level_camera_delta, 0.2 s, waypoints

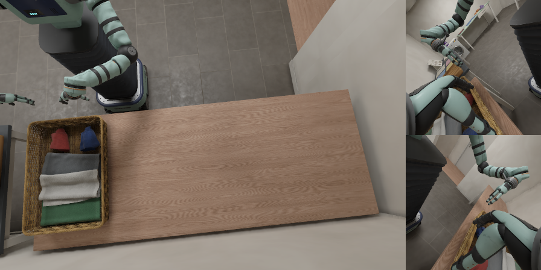R -870 984 354, 4 100 0, 100 -4 8, 81, tips 12 -9 103, 18 86 105, 3 88 105. L -609 979 365, 0 100 0, 100 0 8, 81, tips 13 11 103, 18 -87 105, 3 -90 105. Base. Camera 1186, -1 98 20, 100 1 0

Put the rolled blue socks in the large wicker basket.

R500501499500500500500t500500500i500501499m500500500 L500501499500500500500t500500500i500498500m500500500 B451500499
